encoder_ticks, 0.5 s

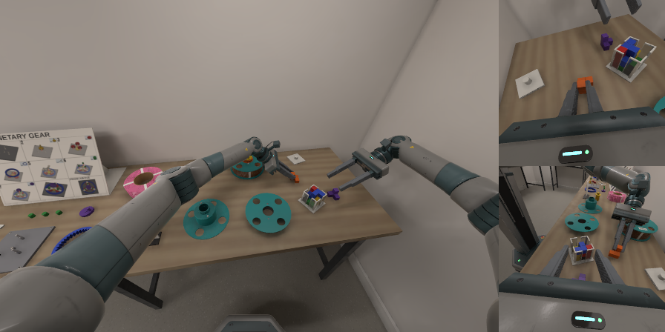R joints 65 54 -68 62 -44 95 -97, 605 -353 113, -23 84 -49, 97 25 -3, 66. L joints 68 1 -74 50 -76 54 -59, 722 -209 33, -2 -76 -65, -100 2 0, 19. Torso joints 675. Base. Head 0 41. Camera 141 -3 607, 75 0 -66, 0 -100 0
2784,2666,1280,2757,1548,3134,939,66,2818,2058,1207,2619,1183,2667,1379,19,675,0,0,2048,2049,2518

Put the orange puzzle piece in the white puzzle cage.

2822,2675,1218,2845,1661,3024,1387,66,2817,2215,1248,2891,1202,2632,1487,13,674,0,0,2048,2048,2518
